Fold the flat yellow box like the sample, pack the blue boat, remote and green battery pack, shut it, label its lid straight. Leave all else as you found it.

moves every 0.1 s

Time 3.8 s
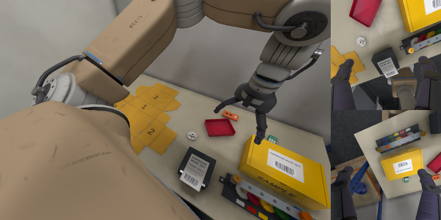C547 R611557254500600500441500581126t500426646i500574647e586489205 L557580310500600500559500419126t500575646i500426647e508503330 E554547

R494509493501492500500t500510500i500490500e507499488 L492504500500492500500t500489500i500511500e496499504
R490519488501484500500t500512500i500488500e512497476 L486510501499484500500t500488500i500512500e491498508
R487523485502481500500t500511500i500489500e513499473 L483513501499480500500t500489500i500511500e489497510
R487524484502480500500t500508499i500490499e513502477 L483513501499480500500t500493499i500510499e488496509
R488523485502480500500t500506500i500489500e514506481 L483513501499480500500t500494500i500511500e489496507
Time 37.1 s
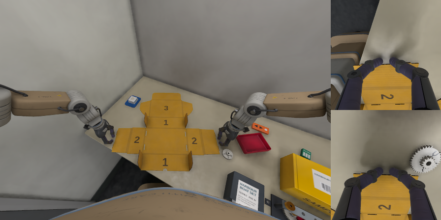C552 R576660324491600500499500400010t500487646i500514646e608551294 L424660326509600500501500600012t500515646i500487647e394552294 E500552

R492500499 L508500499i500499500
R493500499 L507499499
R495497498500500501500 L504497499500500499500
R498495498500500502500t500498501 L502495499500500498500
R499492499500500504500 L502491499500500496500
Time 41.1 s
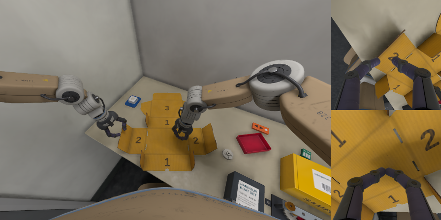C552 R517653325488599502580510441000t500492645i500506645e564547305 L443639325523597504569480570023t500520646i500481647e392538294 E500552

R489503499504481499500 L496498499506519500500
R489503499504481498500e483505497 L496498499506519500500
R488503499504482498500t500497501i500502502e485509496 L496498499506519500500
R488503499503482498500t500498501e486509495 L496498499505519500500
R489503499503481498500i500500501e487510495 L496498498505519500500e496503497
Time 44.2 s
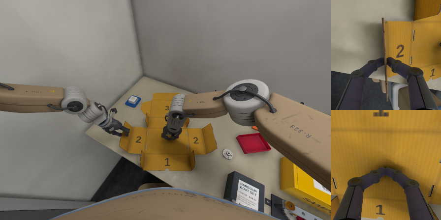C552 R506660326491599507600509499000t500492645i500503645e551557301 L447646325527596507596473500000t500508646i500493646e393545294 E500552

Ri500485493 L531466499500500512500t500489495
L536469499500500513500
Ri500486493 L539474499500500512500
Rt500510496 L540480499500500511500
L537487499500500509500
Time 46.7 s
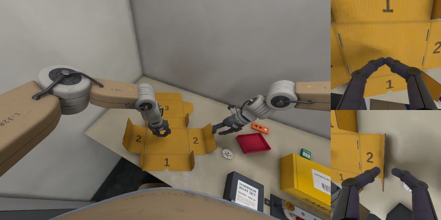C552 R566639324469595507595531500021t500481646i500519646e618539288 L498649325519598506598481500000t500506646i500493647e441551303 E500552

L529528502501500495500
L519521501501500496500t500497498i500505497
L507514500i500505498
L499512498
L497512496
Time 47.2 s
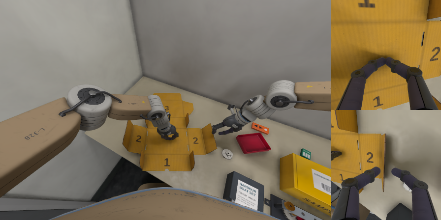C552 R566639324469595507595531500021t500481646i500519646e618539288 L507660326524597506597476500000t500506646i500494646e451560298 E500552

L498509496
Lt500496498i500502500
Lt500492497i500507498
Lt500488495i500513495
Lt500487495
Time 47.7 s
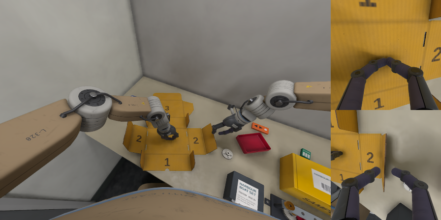C552 R566639325469595507595531500021t500481646i500519646e618539288 L508660326525597507597475500000t500507646i500496644e451561298 E500552

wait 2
R498498499 Li500514495
Lt500487495
hold
R499499500
hold
R496507499
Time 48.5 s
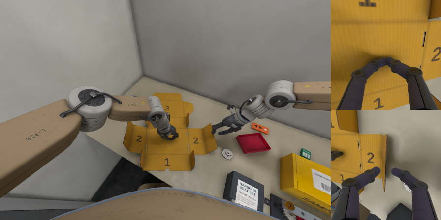C552 R565639325469595507595531500021t500481646i500519646e618539289 L508660326525597507597475500000t500507646i500496644e451561299 E500552

R490520498
R487528498t500505499i500496500
R487525499
R491516499t500506500i500496500
R495507499t500504500i500495500
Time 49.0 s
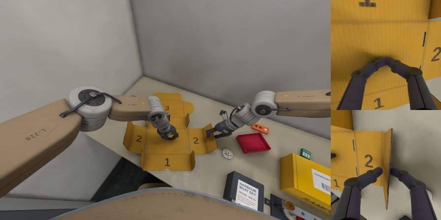C552 R561651324470595507595530500012t500487646i500515646e613547292 L508660326525597507597475500000t500507646i500496644e451561299 E500552

Rt500504500
R499499500t500505500i500495500
R499500500t500505500i500495500
Rt500505500i500495500
R497495499500500498500t500504500i500495500
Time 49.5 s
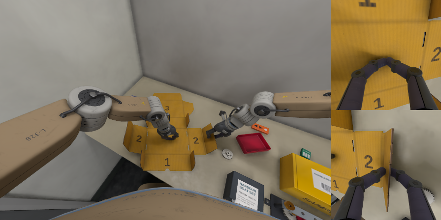C552 R560652325470595507595530500000t500493646i500510647e612547292 L508660326525597507597475500000t500506646i500496644e451561299 E500552

R494488499500500496500t500502499i500496498
R487479499500500494500t500506497i500489495
R481471499500500492500t500510494i500484491
R474467499500500490500
R468468500500500489500t500511495i500484493
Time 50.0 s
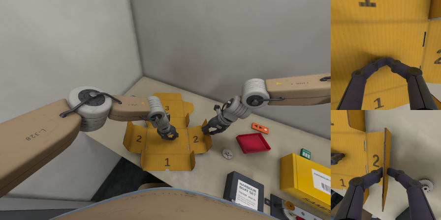C552 R552640324482598507598518500000t500493646i500508646e605540297 L508660326525597507597475500000t500507646i500496644e451561299 E500552

R463473500499500489500
R460477500499500489500
R462483499500500490500i500485493
R465489499500500492500
R481496499
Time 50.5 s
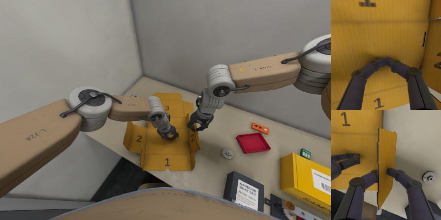C552 R535631325499600507600501500000t500493646i500508646e581533306 L508660326525597507597475500000t500507646i500496644e451561298 E500552

R503501499500500502500 Li500514494
R524507499500500507500
R536512499500500510500
R534514499500500508500t500506497i500492497
R523509499500500502500t500499500i500500501e521504493
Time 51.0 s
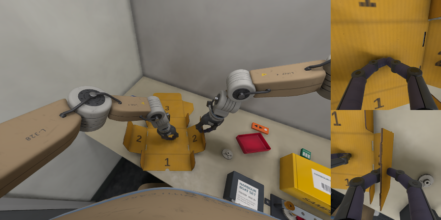C552 R547636325490599507599510500000t500493646i500508646e595536302 L508660326525597507597475500000t500507646i500496644e451561299 E500552

R511492499t500497500i500502500e506491497
R504467499500500498500t500496500i500504500
R491464496500500498500t500499500i500501499
R472486489500500497500t500498500i500503500
R464507477500500495500t500493500i500504500
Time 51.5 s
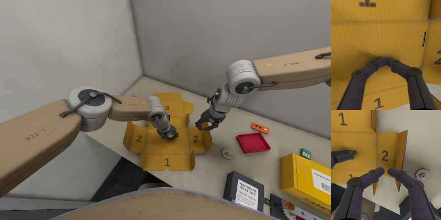C552 R543627322493600507600507500006t500489647i500512646e593529303 L508660326525597507597475500000t500507646i500496644e451561299 E500552

R469512463500500495500i500505501
R479511453500500496500
R485511449500500497500
R489515449500500497500
R492521452i500501500
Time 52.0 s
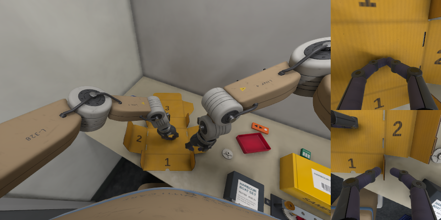C552 R534635299500600508600500500017t500482647i500516647e578536306 L508660326525596507597475500000t500507646i500496644e451561299 E500552

R495519462
R497509480
Rt500501500
hold
R500499500
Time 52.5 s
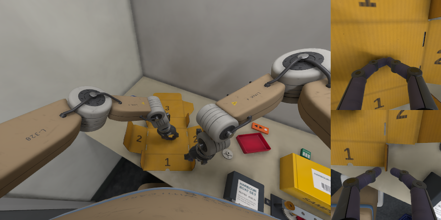C552 R533639291500600507600500500016t500483646i500516647e573541307 L508660326525596507597475500000t500507646i500496644e451561299 E500552

hold
hold
R501500500
hold
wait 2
R500510499e500506500 Lt500481490i500523488
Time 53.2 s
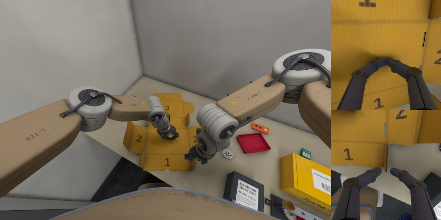C552 R534639292500600507600500500016t500483646i500516647e573541307 L508660326525596507597475500000t500507646i500496644e451561299 E500552

R500519499t500506500i500495500e499514499 Lt500473484i500533479
R499520499e500516499 Li500533478
R499512499t500506500i500495500e501509500 Lt500473484
R499505499t500506500i500494500
Rt500506500i500495500
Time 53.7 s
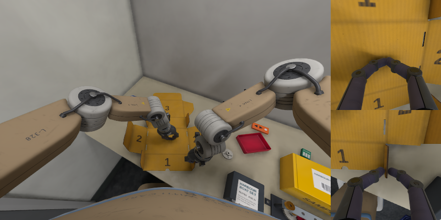C552 R533646291500600507600500500003t500491647i500511647e572546306 L508660326525596507597474500000t500506646i500496644e451561299 E500552

Ri500494500
Rt500505497i500492496
Rt500515492i500478488
R500499500t500523485i500466477
R500496503t500525484i500464475
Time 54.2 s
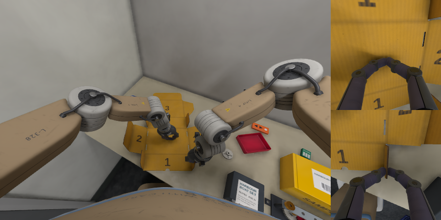C552 R533647292500600507600500500000t500494646i500508646e572547306 L508660326526596507597474500000t500506646i500496644e451561299 E500552

R499492508t500525484
R499489513t500524485
R498489517
R498490520
R498491524
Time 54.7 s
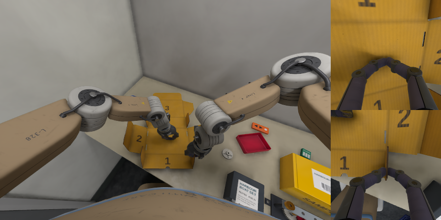C552 R533643298500600506600500500000t500495645i500508646e574543306 L508660326525596507597474500000t500506646i500496644e451561299 E500552

R499494526
R499497527
R499501527
R499505527
R500508525
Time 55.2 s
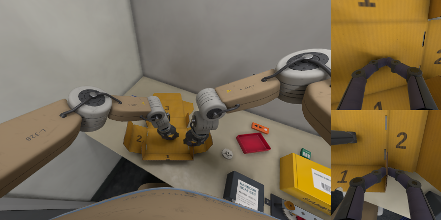C552 R533643311500600506600500500000t500495645i500508646e575541307 L508660326526596507597474500000t500506646i500496644e451561299 E500552

R500510522
R500511519
R500511516
R500511512
R500508509t500518490i500471483
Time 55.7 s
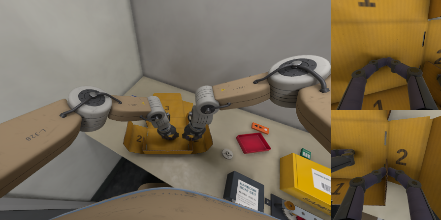C552 R533648320500600506600500500000t500495645i500508646e573545306 L508660326526596507597474500000t500506646i500496644e451561299 E500552

R500502504t500506497i500489495
R500496499t500499500i500501500
R499492494t500497500i500503500
R499490494t500496500i500505500
R500492507506500500500t500490500i500508500
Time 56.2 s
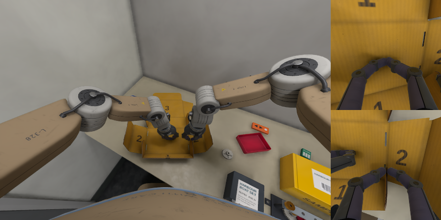C552 R532647319500600507600500500003t500491646i500511646e574544306 L508660326526596507597474500000t500506646i500496644e451561298 E500552

R502495523513500500500i500506500
R503497532516500500500t500495500
R503496534517500500500i500501500
R502496535517500500500
R502496532516500500500
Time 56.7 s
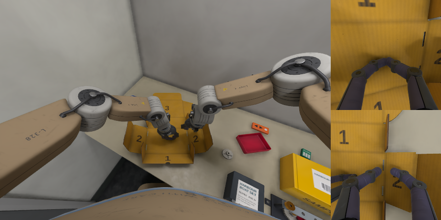C552 R534645335500595532600500500017t500483646i500517647e574543306 L508660326526596507597474500000t500506646i500496644e451561298 E500552

R501497519510500500500
hold
R500499500
hold
R500499502
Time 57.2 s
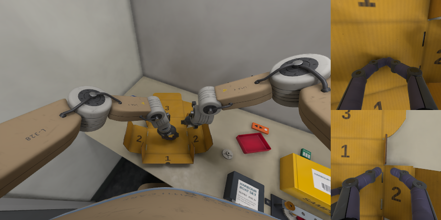C552 R534645341500592540600500500017t500483646i500517647e574544306 L508660326526596507597474500000t500506646i500496644e451561298 E500552

R499499515
R498499529
R498499539
R498499537t500504500i500495500
R498502523
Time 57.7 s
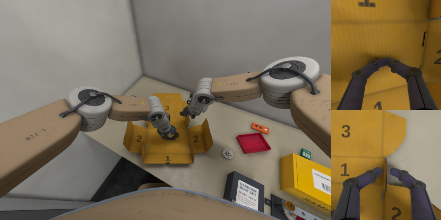C552 R533645357500592540600500500013t500485646i500515647e570546306 L508660326526596507597474500000t500506646i500496644e451561298 E500552

R499505507t500504500i500495500
Rt500504500i500495500
R500501499t500504500i500495500
Rt500504500i500495500
Rt500504500i500495500
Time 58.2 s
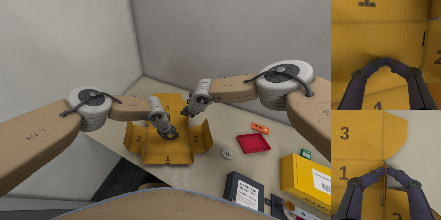C552 R533647358500592540600500500001t500491646i500508647e569547306 L508660326526596507597474500000t500506646i500496644e451561298 E500552

Rt500499500i500498499
R500498498t500509495i500485492
R500496494502500500500t500518490i500472483
R499493490503500500500t500525485i500465476e509500500
R499490484504500500500
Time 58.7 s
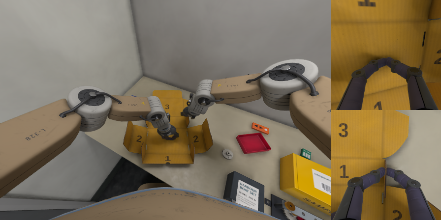C552 R533645355500590543600500500000t500493645i500506646e571547306 L508660326526596507597474500000t500506646i500496644e451560298 E500552

R499490481505500500500
R499490477505500500500
R498492474505500500500
R498495471505500500500 L496507497
R498499470506500500500
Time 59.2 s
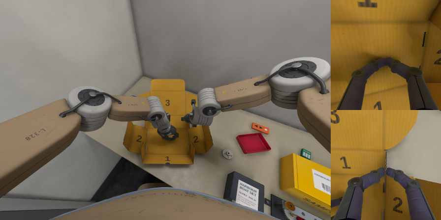C552 R533642344500585552600500500000t500493645i500506646e575546306 L508660325526596507597474500000t500506646i500496644e451560298 E500552

R499503469505500499500
R499507470505500499500
R499510472505500500500
R499512474505500500500
R499514478504500500500
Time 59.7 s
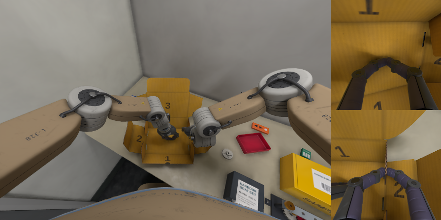C552 R533645332500579561600500500000t500493645i500506646e572552305 L508660326526596507597474500000t500506646i500496644e451561299 E500552

R499514482503500500500 L495504497500500502500
R499513486503500500500 L490487494500500505500t500482489i500523486
R499511489 L483468490500499508500t500498497i500504497
R500507493501500499500 L476456489500499509500t500510500i500489502
L469456487500500509500t500510501i500488502
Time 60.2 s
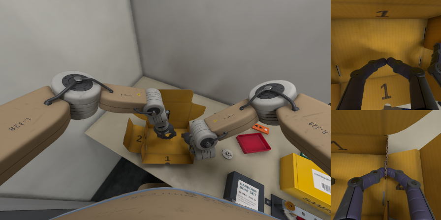C552 R533650327500576565600500500000t500493644i500506646e570559303 L501648322516598507599484501003t500511645i500492645e447552302 E500552

L464457486500500509500t500508501i500489502
L462459484500500509500
L459469479499500508500e476470505
L457481473499500507500e474479503
L455491469499500506500e473490502
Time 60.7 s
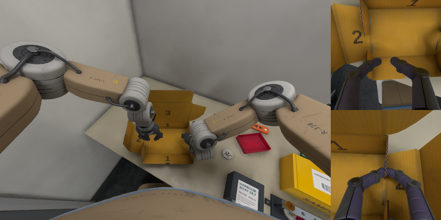C552 R533650327500576565600500500000t500493644i500506646e569560303 L481634312504600508600496501017t500517646i500484647e434538305 E500552

L457497469499500506500
L471499478
L488499491
L498499498
hold
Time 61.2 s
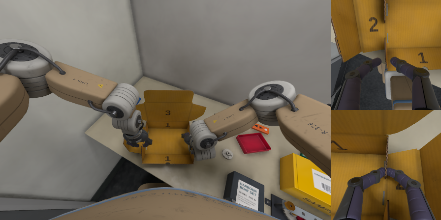C552 R533650327500576565600500500000t500493644i500506646e570559303 L472634305500600507600500501017t500517646i500484647e427537305 E500552

hold
hold
L500509499500501500500
L500519500t500495500i500505500
L500519499501501500500
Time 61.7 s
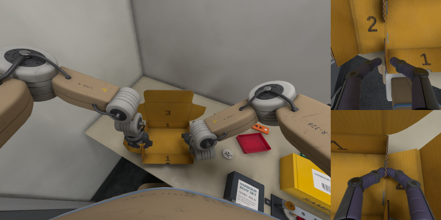C552 R533650327500576565600500500000t500493644i500506646e570559303 L472639305500600506600500500012t500515646i500486647e427540305 E500552

L500512499t500495500i500505500
L500505499t500495500i500505500
Lt500495500i500505500
Lt500495500i500505500
Lt500495500i500505500
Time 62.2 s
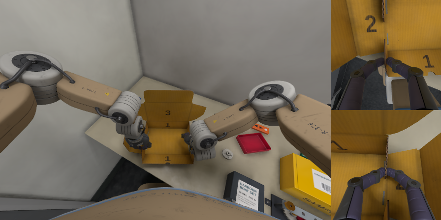C552 R533650327500576565600500500000t500493644i500506646e570559303 L472641305500600507600500499000t500508647i500491648e428542305 E500552

Lt500491495i500514493
L500499500t500482489i500527483
L501500504t500475484i500537474
L501500509t500476485i500535476
L502502515t500476485i500535476
R500501498500500500500 L503504518
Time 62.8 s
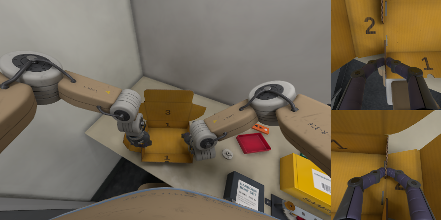C552 R533650327500576565600500500000t500493644i500506646e570559303 L472642309500600507600500499000t500506645i500493646e428542305 E500552

R501502498505501500500 L503507520500500500500
R501502497511501500500 L502510520
R500502497514501500500e496531487 L501512518
R499503497515501500500 L500513515
R501503496516501500500e502532483 L500513512
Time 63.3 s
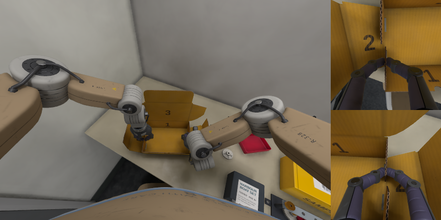C552 R533650327500564577600500499000t500493644i500506646e568571298 L473646319500600506600500499000t500506645i500493646e431545305 E500552

R501504496516500499500e498525485 L500511508
R501504496518500499500 L500507504
R500505496518500499500 L500504500t500482490i500528483
R500504497512500500500 Lt500494497i500510496
Lt500501500i500499500
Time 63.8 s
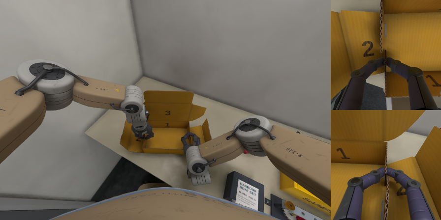C552 R533650327501541591600500499000t500493645i500506646e566581292 L473649322500600507600500499000t500506645i500493646e432547305 E500552

Lt500503500i500497500
R501503498 Lt500505500i500496500
Lt500512500i500489500
hold
Lt500506500i500493500
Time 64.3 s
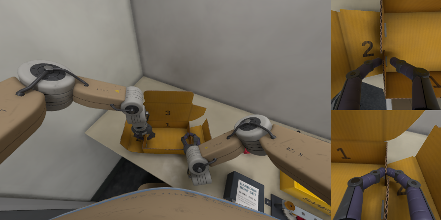C552 R533651327500542591600501499000t500493645i500506646e566581292 L473650321500600507600500499018t500518645i500483646e432547305 E500552

Li500498500
hold
hold
hold
L500495499
L499478499501500498500
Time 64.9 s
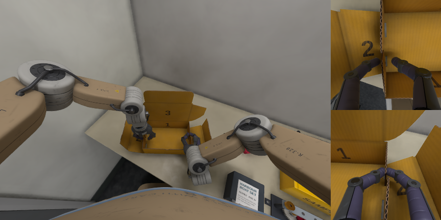C552 R533651327500542591600501499000t500493645i500506646e566581292 L473649321500600507600500499022t500519645i500481646e431547305 E500552

L499459500501500496500
L498448500502500494500
L495449500502500494500t500507500i500493500
L484459503503499491500t500511500i500489500
L472473507503499488500
